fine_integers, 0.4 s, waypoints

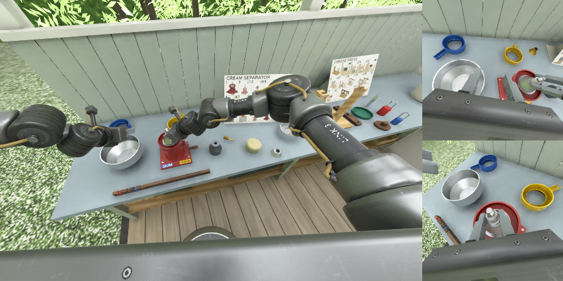R 579 180 942, 36 67 -65, 88 -47 0, 28. L 545 341 1009, 77 -3 -64, -4 -100 0, 50. Base. Camera 126 -4 1448, 62 -3 -78, -5 -100 0
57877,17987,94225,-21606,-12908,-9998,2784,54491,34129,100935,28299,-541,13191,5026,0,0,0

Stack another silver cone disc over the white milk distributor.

57887,18059,94185,-21607,-12912,-10006,5784,54485,34170,100915,28299,-540,13190,5026,6,0,1
